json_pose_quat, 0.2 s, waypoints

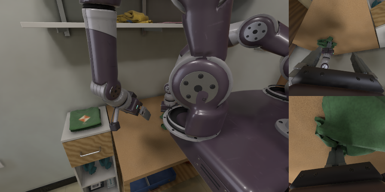R 432 18 810, 1 0 -100, -50 -86 0, 4. L 301 253 1006, 42 -50 -76, 76 65 -1, 94. Base. Camera -142 380 1322, 84 -30 -46, -34 -94 0
{"right": {"position": [0.432, 0.018, 0.810], "rotation": [0.001, -0.966, 0.260, -0.004], "gripper": 0.004}, "left": {"position": [0.301, 0.253, 1.006], "rotation": [0.312, 0.391, 0.853, -0.148], "gripper": 0.094}, "base": [0.000, 0.000, 0.000]}

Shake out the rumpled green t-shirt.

{"right": {"position": [0.431, 0.013, 0.877], "rotation": [0.014, -0.947, 0.318, -0.034], "gripper": 0.000}}
